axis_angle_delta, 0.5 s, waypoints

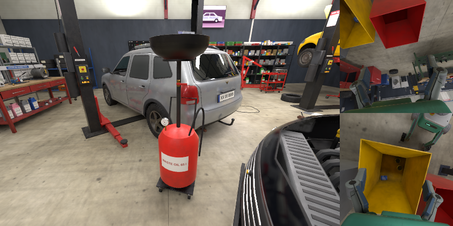R 607 -211 788, -27 -3 -96, -13 99 0, 116. L 552 221 1040, 55 10 -83, -17 99 0, 116. Base. Camera -3107 3985 1409, -93 -10 -36, -10 99 -1

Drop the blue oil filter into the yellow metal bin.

done
